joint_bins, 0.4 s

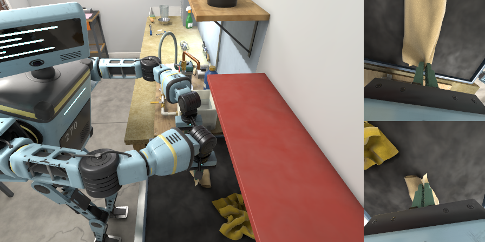R joints 112 15 -105 56 -77 83 -62, 613 -138 48, -1 0 -100, -98 -19 1, 4. L joints 106 13 -92 69 91 -88 -24, 562 59 48, 0 0 -100, -99 -17 0, 7. Torso joints 481. Base. Camera 590 -599 746, -6 74 -67, 100 9 0

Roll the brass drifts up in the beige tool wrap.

127 130 127 132 127 125 131 0 125 129 127 132 126 131 131 12 128 128 128 128
